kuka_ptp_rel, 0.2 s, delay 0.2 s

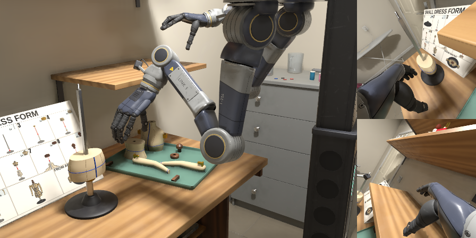R joints 3 37 12 117 57 -94 -19, 484 -97 465, 38 55 -74, 57 49 66, 96, tips 15 -12 123, 21 106 124, 4 106 125, -13 107 122, -28 104 102. L joints 53 17 -59 121 -19 -113 72, 406 297 221, 13 -9 -99, -31 -95 5, 81, tips 15 1 124, 21 -95 125, 4 -95 125, -12 -95 122, -28 -95 107. Torso joints 698. Base. Camera -227 1043 560, 51 -81 -30, -85 -52 -3

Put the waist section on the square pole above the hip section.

R: PTP_REL {A1 -0.01, A2 -0.08, A3 0.01, A4 0.07, A5 0.01, A6 0.02, A7 -0.01}
L: PTP_REL {A1 -12.03, A2 -5.64, A3 4.62, A4 -0.91, A5 -10.15, A6 0.31, A7 4.44}
L: GRIP(81.0)
